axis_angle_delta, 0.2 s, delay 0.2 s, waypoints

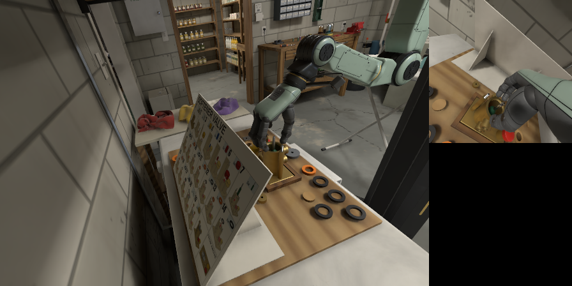R 465 249 139, 0 0 -100, 87 49 0, 47, tips 20 23 149, 31 88 150, 9 89 150, -14 48 79. Base. Camera 499 752 476, 24 -80 -55, -97 -20 -13

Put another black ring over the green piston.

position: -0.4 0.2 5.0; gripper: 4.7; thumb: 0.0 0.0 0.0; index: 0.0 0.0 0.0; middle: 0.0 -0.1 0.0; ring: 0.0 0.0 0.0
base: 0.0 0.0 0.0
